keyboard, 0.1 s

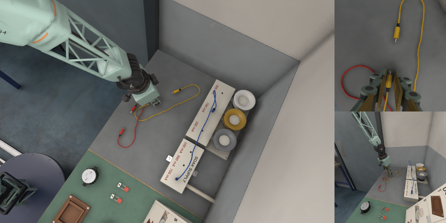R -20 935 382, 24 96 13, 48 1 -88, 18. Base. Camera 969, 4 94 33, 100 -4 0

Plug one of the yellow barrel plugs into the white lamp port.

> d1 s1
